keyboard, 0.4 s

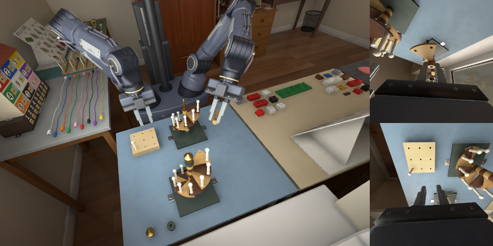R -187 448 449, 7 98 -16, 92 0 39, 26. L 66 418 409, -34 80 -50, 82 0 -57, 18. Base. Camera 1363, -7 72 69, 100 9 0

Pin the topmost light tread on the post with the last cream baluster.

R> a61 f47 s18 q5 L> a40 r28 w40 e16 x18
